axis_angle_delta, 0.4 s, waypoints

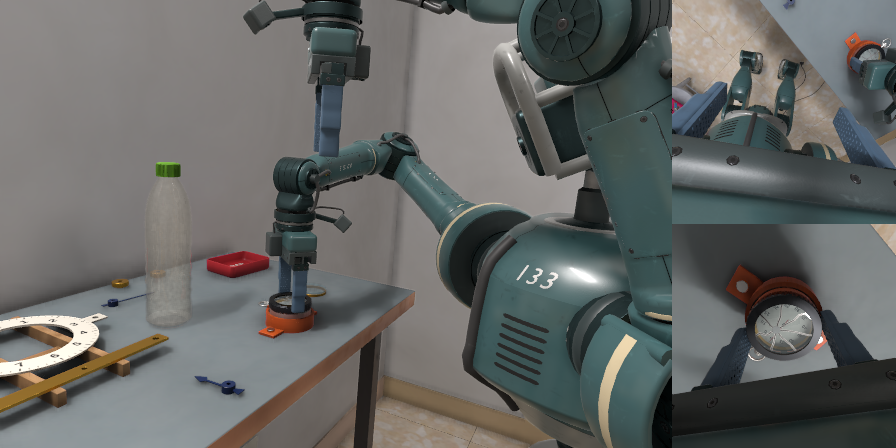R 378 -261 49, 0 -1 -100, -28 96 -1, 72. L 349 -45 318, 0 0 -100, 0 -100 0, 110. Base. Camera 391 535 330, -10 -98 -18, -99 9 6

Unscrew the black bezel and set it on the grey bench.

right position: 0.0 0.1 -0.2; rotation: -0.01 0.00 1.00 48.7; gripper: 6.3
left position: 0.1 0.0 0.0
base: 0.0 0.0 0.0
